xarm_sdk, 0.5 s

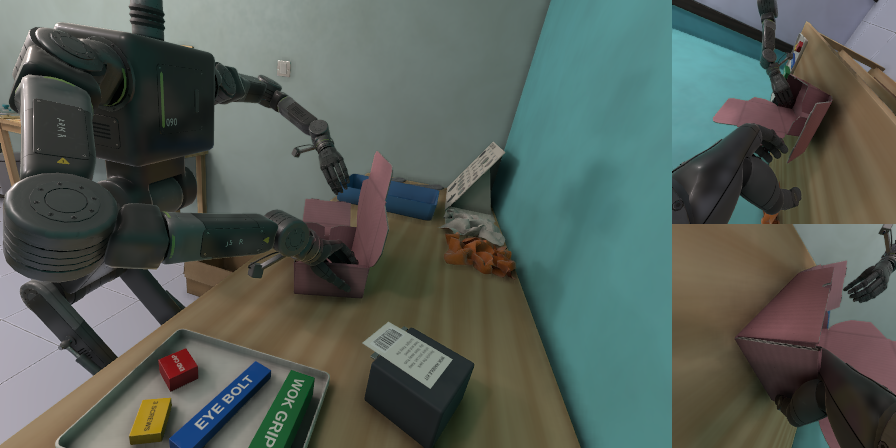R 514 -74 29, 72 9 -69, -19 98 -7, 4, tips 13 38 122, 21 57 123, 4 58 125, -12 58 121, -27 58 109. L 402 308 135, 55 -9 -83, -13 97 -19, 52, tips 15 -14 124, 21 -80 125, 4 -80 125, -13 -81 122, -27 -82 110. Base. Camera 581 -698 423, -15 92 -37, 97 21 12
right.set_servo_cartesian([514.4, -74.3, 29.2, -173.9, 46.2, -164.8])
right.set_gripper_position(38)
right.move_thumb(13.2, 38.1, 122.2)
right.move_index(20.7, 57.1, 122.8)
right.move_middle(4.5, 57.6, 124.8)
right.move_ring(-12.1, 57.9, 121.0)
right.move_little(-27.2, 58.1, 109.1)
left.set_servo_cartesian([401.5, 308.2, 135.1, -167.0, 31.6, -165.4])
left.set_gripper_position(458)
left.move_thumb(14.8, -13.6, 124.3)
left.move_index(20.9, -80.3, 125.3)
left.move_middle(4.3, -80.3, 125.3)
left.move_ring(-12.6, -81.1, 121.7)
left.move_little(-27.3, -82.3, 109.6)
base.move(0.0, 0.0, 0.0)

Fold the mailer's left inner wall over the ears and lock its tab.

right.set_servo_cartesian([513.1, -73.6, 19.2, -173.9, 47.2, -164.6])
right.set_gripper_position(0)
right.move_thumb(18.1, 63.5, 110.3)
right.move_index(20.3, 48.9, 119.7)
right.move_middle(4.7, 49.7, 121.6)
right.move_ring(-11.7, 54.9, 120.0)
right.move_little(-27.3, 58.1, 109.1)
left.set_servo_cartesian([406.0, 327.6, 89.9, -161.9, 33.2, -165.1])
left.set_gripper_position(463)
left.move_thumb(14.6, -13.3, 124.8)
left.move_index(20.9, -79.8, 125.2)
left.move_ring(-12.5, -81.0, 122.0)
left.move_little(-27.3, -82.4, 109.6)
